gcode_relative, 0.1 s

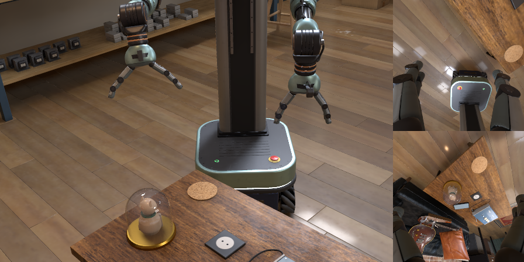R 514 -311 353, 31 9 -95, -21 98 3, 126, tips 0 -102 126, 12 101 129, -12 101 129. L 538 151 267, 0 0 -100, 0 -100 0, 126, tips 0 75 145, 12 -74 147, -12 -74 147. Camera 1790 -79 937, -87 -6 -49, -4 100 -6

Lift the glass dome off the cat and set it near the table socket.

T1 G91 G1 X18.3 Y-3.8 Z13.1 A0.2 B-2.5 C1.2 S126.1
T2 G91 G1 X0.0 Y9.0 Z0.7
